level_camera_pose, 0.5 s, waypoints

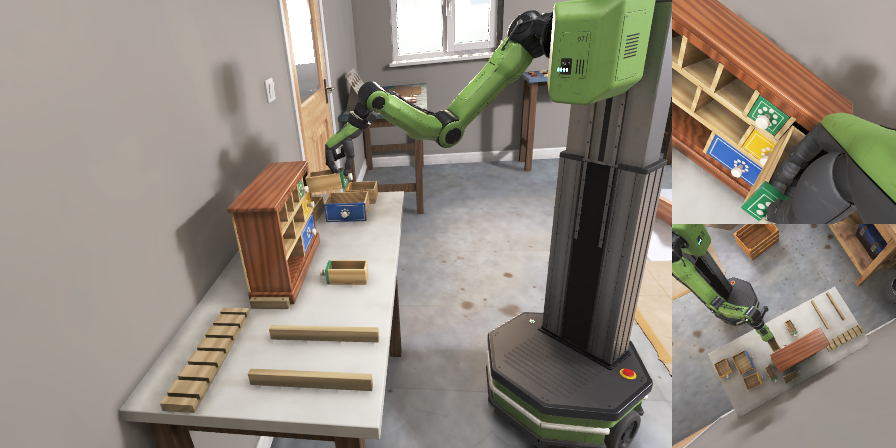R -28 410 1228, 1 100 -2, -100 1 10, 2, tips 16 38 124, 23 55 126, 6 55 125, -10 40 59. Base. Camera 663, -5 42 91, 99 11 0
R493603557501600498400501510002t500500500i500500500m500500500r500500500 B500500500

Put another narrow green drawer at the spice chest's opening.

R491602558501600497400501510000t504523490i498488495m499489495r500500501
